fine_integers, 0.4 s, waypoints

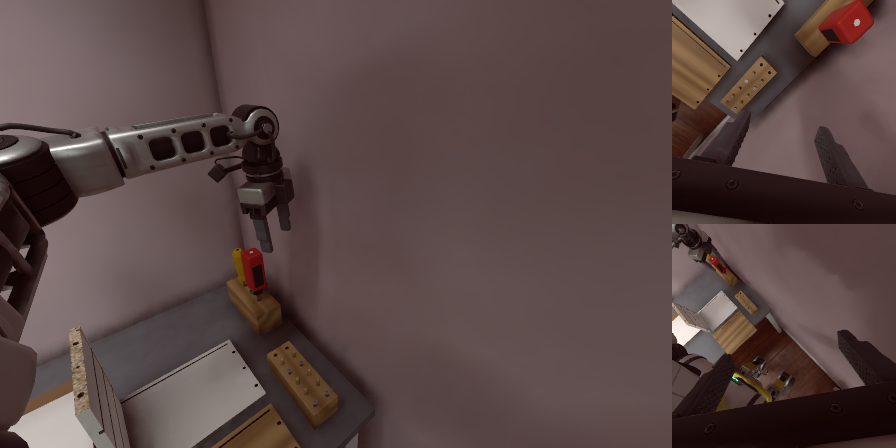R 262 -172 1538, 43 37 -83, 65 -76 0, 110. L 484 406 1098, 8 -3 -100, 96 25 7, 70. Base. Head 31 27. Camera 118 48 1370, 77 46 -45, 52 -86 0
26180,-17176,153848,-26482,-9741,-8176,11000,48351,40645,109785,18711,24204,437,6970,0,0,0,5448,4630

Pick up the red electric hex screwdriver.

26147,-17284,153852,-26485,-9744,-8157,11000,50959,46970,105607,12378,27423,289,6970,0,-3,1,5456,4631
